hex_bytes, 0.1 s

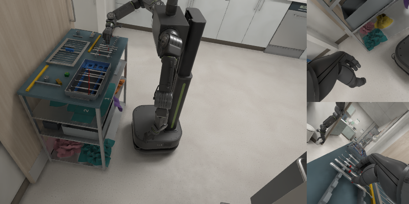R -246 905 1476, -5 93 -37, -12 -37 -92, 12, tips 13 27 105, 20 52 106, 6 52 105, -8 34 55, -18 33 50. L 122 1272 859, 25 97 3, 96 -26 13, 30, tips 13 -18 105, 18 -61 105, 3 -60 105, -10 -61 102, -23 -62 92. Base. Camera 1807, 8 72 69, 99 -11 0

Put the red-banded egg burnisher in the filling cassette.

8027E984E7F3806803DA9800800800800800800800800800800800800800800800800800800800800800A12800800800800800800800800800800800800800800800800800800
